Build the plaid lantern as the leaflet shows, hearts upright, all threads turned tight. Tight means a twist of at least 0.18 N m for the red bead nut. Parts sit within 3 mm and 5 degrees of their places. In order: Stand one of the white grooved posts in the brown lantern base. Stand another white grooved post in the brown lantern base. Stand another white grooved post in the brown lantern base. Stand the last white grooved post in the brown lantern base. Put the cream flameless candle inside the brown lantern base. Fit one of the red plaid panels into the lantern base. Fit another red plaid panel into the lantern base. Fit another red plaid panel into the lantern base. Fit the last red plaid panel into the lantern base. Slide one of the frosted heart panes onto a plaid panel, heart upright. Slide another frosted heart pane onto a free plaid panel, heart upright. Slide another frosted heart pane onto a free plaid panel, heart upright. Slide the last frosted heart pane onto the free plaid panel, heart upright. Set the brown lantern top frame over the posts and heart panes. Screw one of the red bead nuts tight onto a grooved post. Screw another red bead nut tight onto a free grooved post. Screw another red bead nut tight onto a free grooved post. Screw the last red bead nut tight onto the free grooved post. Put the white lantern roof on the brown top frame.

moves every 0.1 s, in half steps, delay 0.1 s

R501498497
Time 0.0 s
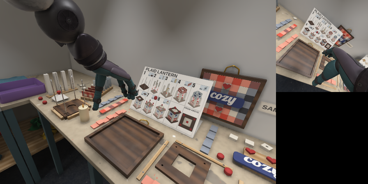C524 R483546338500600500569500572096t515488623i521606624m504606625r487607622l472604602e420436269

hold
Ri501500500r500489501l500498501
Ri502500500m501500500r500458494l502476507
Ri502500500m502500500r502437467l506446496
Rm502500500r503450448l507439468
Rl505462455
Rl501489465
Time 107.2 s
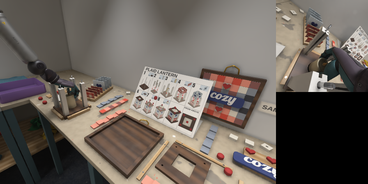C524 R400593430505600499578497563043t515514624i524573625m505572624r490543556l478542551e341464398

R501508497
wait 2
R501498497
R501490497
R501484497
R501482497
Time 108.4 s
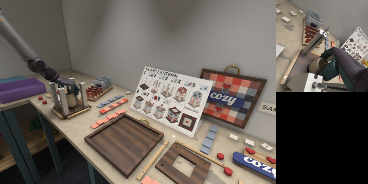C524 R400591429505600499578497563043t515515625i524574625m505573625r490543556l478542551e341461396

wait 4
R499500498500500507500
R499500498499500513500
R499500498499500513500
R499504498
R499506498
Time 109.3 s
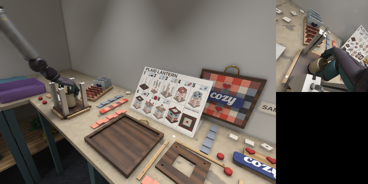C524 R400591429500600498578501563043t515515625i524574625m505573625r490543556l478542551e346459395

R499508498t500516498m501494498
R501510497
R501510497
R501510497
R501508497
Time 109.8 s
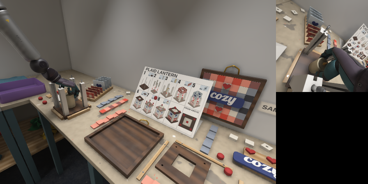C524 R400593430499600498578502563043t514515625i524574625m506573625r490543556l478542551e347460396

R501506497
hold
hold
hold
Rt501512498i499494499m500495498
Rt500504500i500498500m500498500
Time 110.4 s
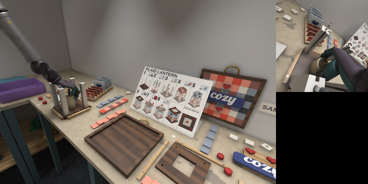C524 R400594430499600498578502563043t514515625i524574625m506573625r490543556l478542551e348461397

Rt500499500i500501500m500501500
Rt500497500i500503500m500503500
Rt500495500i500505500m500505500
Rt501491500i500511500m500511500r500498503l500498504
Rt501495500i500509500m500509500r500497504l500499503
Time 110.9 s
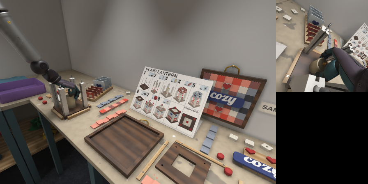C524 R400594430499600498578502563050t514512625i524577626m506577625r490543556l478542551e348461397

Rt501499500r500499505l501498506
Rr500499503l501499503
Rl500500503
R499496498r500500502l500500502
R499482498r500500502
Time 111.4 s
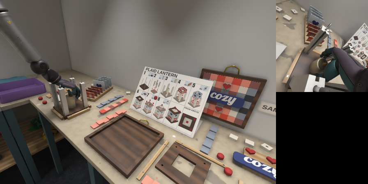C524 R400594430499600498578502563063t515508625i524586626m506585625r490540562l478540557e348461397

R501464497r500500502l500500502
R499442496r500500502
R499422496r500500502l501500501
R499404496r500500502
R501390497
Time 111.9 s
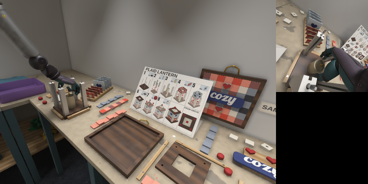C524 R400587430499600498578502563063t515508625i524586626m506585625r490540565l478540559e346456391

R501382497
R501382497
R499398496
R499420496
R501450497
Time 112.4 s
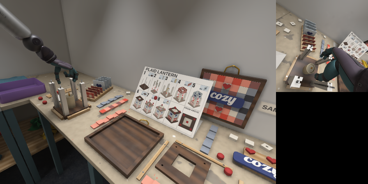C524 R400564430499600498578502563063t515508625i524586626m506585625r490540566l479540559e339443374

hold
hold
R501496497
hold
hold
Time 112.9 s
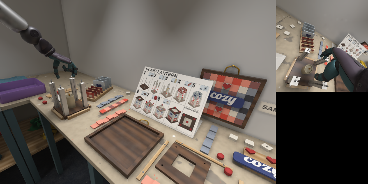C524 R400558429499600498578502563063t515508625i524586626m506585625r490540566l479540559e337441369

R508500519503490498500t500511500i500489500m500488500
R515504541506480494500
R523506561509470492500t500510500i500488500m500488500
R527508571511466491500t500510500i500487500m500488500
R527508578513462491500t500510500i500487500m500488500
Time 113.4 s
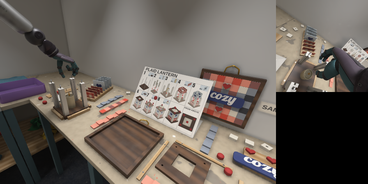C524 R402559436502600501570498571039t515519625i524573626m506572625r490540566l479540559e343441371

R529508581515460490500t500511500i499493500m500493500
R530514583515458490500t500505500i499494500m500495500
R529520581516460492500t500505499
R528532575516462492500t500504499i500496499m500498500
R524544566516466495500t501515495i499492497m500493497r500500498l500500498
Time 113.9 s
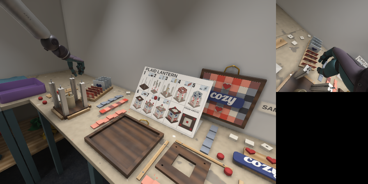C524 R408562453507599511548487587015t515531624i523560626m506561625r490540566l479540559e364444375

R519560555514472496500t500503499i500498499m500498499r499500500l500499500e595558539
R516572542511478498500t501509497i499496498m500495498r500500498l500500499e579564544
R509584528t501512496i499494498m499494498r500500497l500500497
R504590514504492499500t501511496i499495498l501500497
R501588504t499490503i501506502m500506502r500500502l500500502
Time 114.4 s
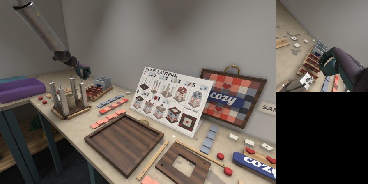C524 R412577464507598519532480592000t516545620i522554623m505553622r490540562l479539556e384457385

R501580497t499489504r500500502l500500502
R501564497r500500502l500500502
R501548497r500500501l500500501
R501532497
R501520497r500500501
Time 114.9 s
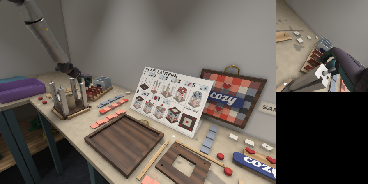C524 R412590465507598520532479593011t515534624i523560625m506560625r490540565l479539559e386465392

hold
R499504498
hold
hold
hold
hold
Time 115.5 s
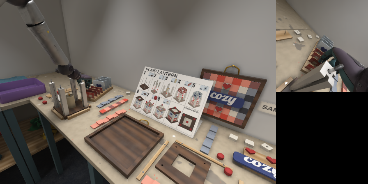C524 R412592465507598520532479593012t515534624i523560625m506560625r490540566l478539559e387468393

hold
hold
hold
R499498496
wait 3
R499510496
R498522494500498500500
R498534494
R498538494
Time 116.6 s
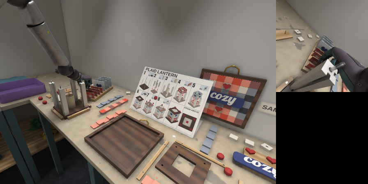C524 R411594464507598520531479593012t515534624i523560625m506560625r490540566l478539559e387469394

R499534496
R499526496
hold
R501506497
hold
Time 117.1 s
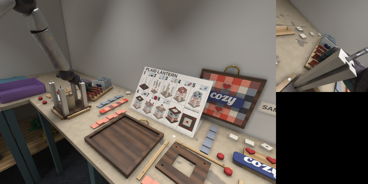C524 R411600464506598520531479593012t515534624i523560625m506560625r490540566l478539559e388473397

hold
hold
Rt500505500i500496500m500496500
hold
Rt500505500i500496500m500496500
Rt500505500i500496500m500496500
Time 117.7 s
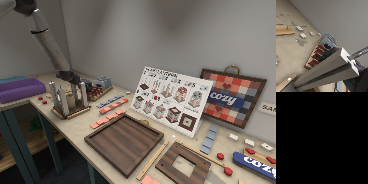C524 R411600464507598520531479593005t515537624i523557625m506558625r490540566l478539559e388474397

Ri500496500m500496500
Rt500499500i500499500m500498500
Rt501508497i499497498m500498498r500500499
Rt502516494i499494497m500495497r500500497l500500497
R499498498t502522491i498491496m500492496l501500497
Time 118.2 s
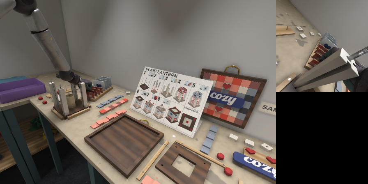C524 R411600464507598520531479593000t515539624i523555625m506555625r490540565l478539559e388474397

R499492498t502520492r500500497
R499484498r500500497l501501498
R501474497l501501498
R501464497t502518492r500500497l500500498
R501464497r500500497l500500498
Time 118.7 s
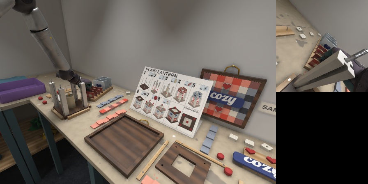C524 R411598464507598520531479593000t515541624i523555625m507555625r490540561l479540555e388472396

R501470497
R501478497m498491496r500501498l500501498
R501486497
hold
R499494498r499501499l500501499
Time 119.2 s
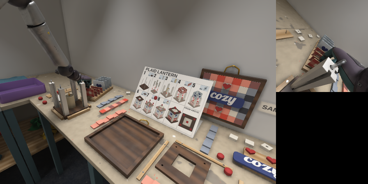C524 R411593464507598520531479593000t515541624i523555625m506554625r491541558l479541552e387468393

hold
hold
Rt502518493r500501499
hold
hold
R499458496
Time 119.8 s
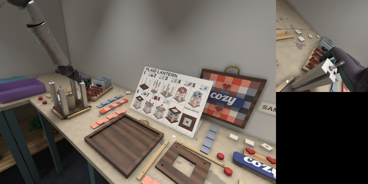C524 R411593464507598520531479593000t515541624i523555625m505554625r490542556l478542551e387468393

R499416496498502501500
R498368489492504503500
R495346482483508504500
R495334474474512508500
R493332467466516510500
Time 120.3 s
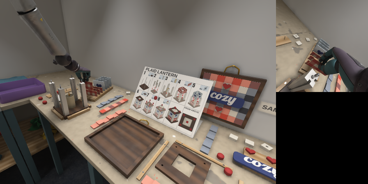C524 R411576463506598516533483593000t515541624i523555625m505554625r490542556l478542551e383456384

R492334458463522512500
R487344451464524511500
R484392450477524505500
R485446452495522496500
R488492456507520488500e442480481
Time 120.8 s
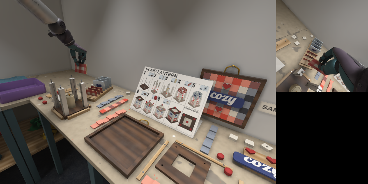C524 R409545454500600494546505589000t515541624i523555625m505554625r490542556l478542551e372439365

R489510457515518486500e435486492
R487516458516518485500e421492504
R485520459517516486500e402500519
R487532465516514487500e384518542
R490540473514510488500e375536560
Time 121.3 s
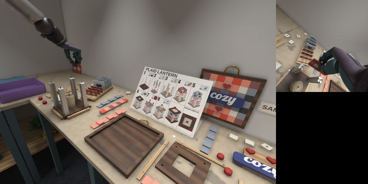C524 R407546446509600501557494582000t515541624i523555625m505554625r490542556l478542551e357437364

R494536480511508491500
R497524488507504493500
R499512491
hold
R501502494501502497500
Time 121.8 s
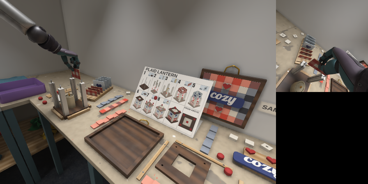C524 R406552443514599508561485578000t515541624i523555625m505554625r490542556l478542551e339443373

hold
hold
hold
Rt501518492m500492495r500501499
hold
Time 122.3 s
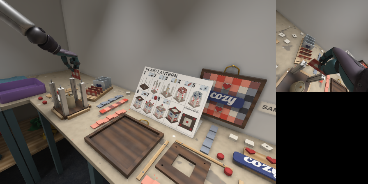C524 R406553443516598508561484577000t515541624i523555625m505554625r490542556l478542551e336444374

hold
R499504498497496499500
R500508500494492502500
R500510500
R502508499
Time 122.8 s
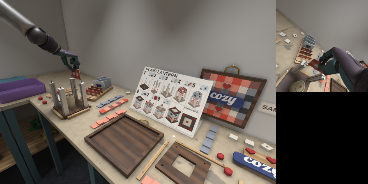C524 R405553443516599507560485579000t515541624i523554625m506554624r490543556l478542551e338444374

R501508497
R499508498
R501506497
R501506497
R499504496500498500500
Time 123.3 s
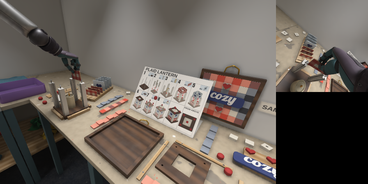C524 R406555443515599506559487580000t515541624i523554625m506554624r490543556l478542551e339444375

R498502494
R499500496500500500500
R502498499500504500500
R498500501500502500500
R494502502503498501500
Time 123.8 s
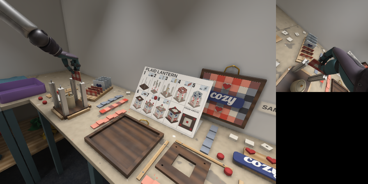C524 R406556443515599506559487580000t515541624i523554625m506554624r490543556l478542551e339444376

R494502499504498502500
R498502497505500504500
R502502496503500505500
R502502496503500505500
R501500497502502503500
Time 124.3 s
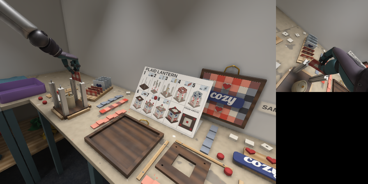C524 R405557444513599507559486580000t515541624i523554625m506554624r490543556l478542551e340445377

R499498496501506502500
R499498498501500502500
R502500499501494502500
R503500498503494501500
R501500494504500502500
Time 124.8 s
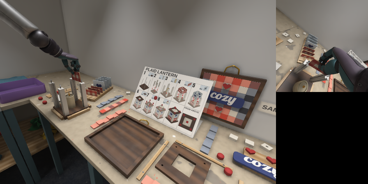C524 R405557444511599508559487579000t515541624i523554625m506554624r490543556l478542551e341444376

R502500492505504504500
R503502491506502506500
R509502492504500507500
R507502493
R504500495502500503500
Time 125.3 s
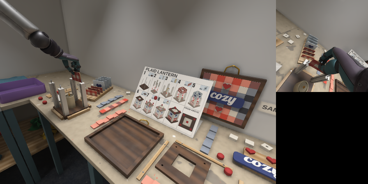C524 R406558443509599511559486579000t515541624i523554625m506554624r490543556l478542551e342444377

hold
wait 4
Rt501517493i498490496
hold
hold
R499508498499500498500t501515494i498491496m500494497
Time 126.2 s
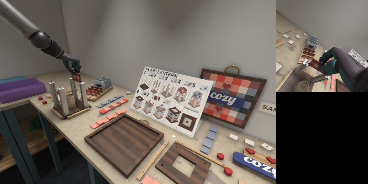C524 R406558443507599512560486579000t515541624i523554625m506554624r490543556l478542551e344444376

R499518498496500498500t500514495i499492497m500494498
R497536499489500502500t500513496m500495498
R498546501483498506500t500512496i499493498
R500550500477500513500t500512496i498494498
R504548499477500515500t500511496m500496498
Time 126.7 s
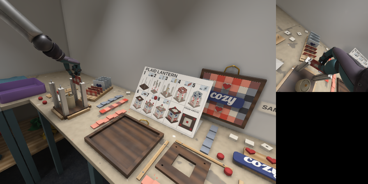C524 R406564443506600505560492580000t515540624i524554625m506554624r490543556l478542551e346446379

R506546501476500518500
R504550502476500518500
R502560503481500515500e624528503
R499574503488500510500t500511496e563542535
R498584501e507552565
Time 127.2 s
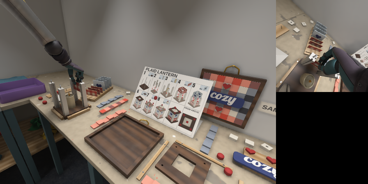C524 R406575443495599489560512579000t515540624i523554625m506554624r490543556l478542551e371447379

R499592498
R498586497
R499576496
R501556497
R501538497
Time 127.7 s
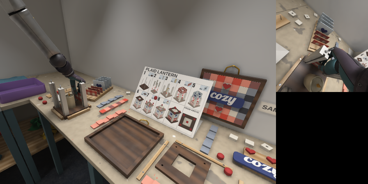C524 R406592443493599487559514579000t515540624i523554625m506554624r490543556l478542551e368459393

R501522497
hold
hold
Rt501511496i499495498m500497499
hold
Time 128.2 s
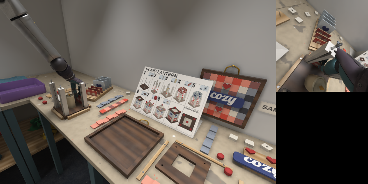C524 R406596443493599488559514579000t514540624i523554625m506554624r490543556l478542551e365463398

hold
Rt500506498i500497499m500499499
Rt500500501i500499500m499500500
R498498497t500498500i500502500m500502500
Rt500496500i500504500m500504500
Rt500496499i500505500m500505500
R501498497i500503500m500502500
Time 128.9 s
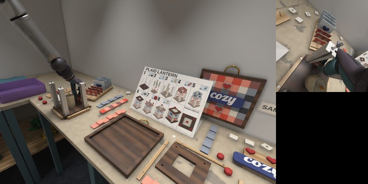C524 R406596443493599487559514579006t514536625i523557625m506557624r490543556l478542551e364464398

Rm500501501r500499502l500499501
Rt501499500i500501500m500501501r500498506l500500503
Rr500499504l500499504
Rm500501500r500498504
R501488497m500501500r500499505l501498504
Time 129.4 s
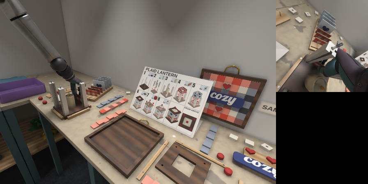C524 R406596443493599487559514579011t515534624i523560625m506559625r490541560l478541555e364463398

R501474497
R501450497l501499503
R499430498r500500502l500500502
R501410497
R501396497
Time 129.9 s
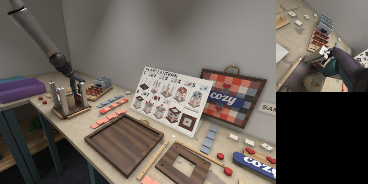C524 R406589443493599488560514579011t515534624i523560625m506560625r490540566l479539559e368458392

R501388497
R501382497
R499390496
R499406496
R499434496
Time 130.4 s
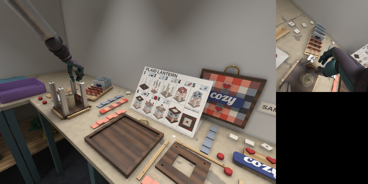C524 R406567443494599488560514579011t515534624i523560625m506560625r490540566l478539559e378445372

hold
hold
hold
hold
R509504528506490498500
R517512558513480494500
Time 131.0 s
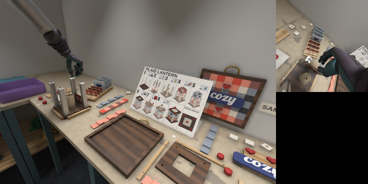C524 R406561443493599487559514579011t515534624i523560625m506560625r490540566l478539559e379442366

R525530589518470491500
R527550600521466491500
R527572597521468491500
R525592586519470492500
R522606574517474494500
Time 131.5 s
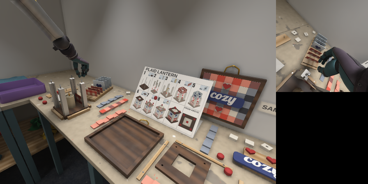C524 R410568459499600497545503589011t515534624i523560625m506560625r490540566l478539559e385450376

R517612563516478495500
R511596543
R506574524508492497500e474564567
R504546509504496499500e478542543
R501528502e484528527
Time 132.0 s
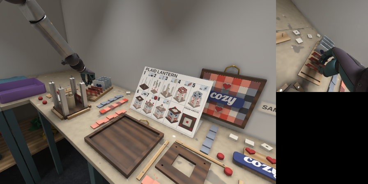C524 R414588472502600506532494595012t515534624i523560625m506560625r490540566l478539559e384467394

R502516499e491516515
R501508497e495510508
Re498504504
hold
hold
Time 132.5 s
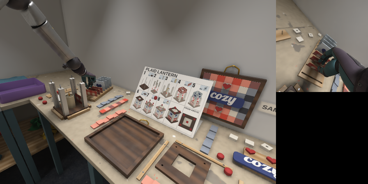C524 R414592473502600507531493595012t515534624i523560625m506560625r490540566l478539559e382470398

hold
hold
R499510498
R501522497
R498532497
R499536496
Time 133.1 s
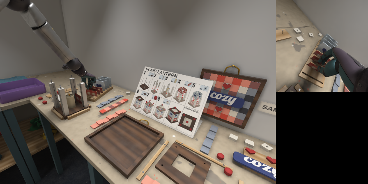C524 R414594473502600507531493595012t515534624i523560625m506560625r490540566l478539559e381471399

R499532496
R501526497
hold
hold
hold
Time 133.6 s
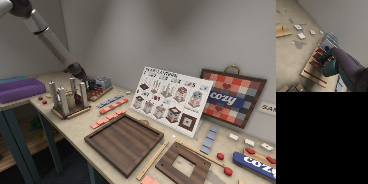C524 R414600473502600507531493595012t515534624i523560625m506560625r490540566l478539559e379476402

hold
Rt500505500i500496500m500495500
hold
Ri500495500m500495500
Rt500504500i500495500m500495500
Rt500504500i500495500m500495500
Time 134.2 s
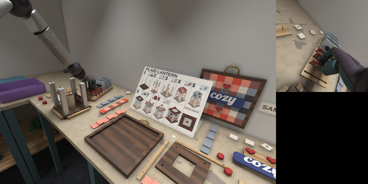C524 R414600473502600507531493595002t515538625i524555626m506555626r490540566l478539559e379476402

Rt500501500i500499500m500499500
Rt501509496i499497498m500497497r500501499l500500499
Rt502517493i498494497m499494496r500500497l501500497
Rt502520491i498492496m499491495
R501492497t502518492i498491496r500500497l501501497
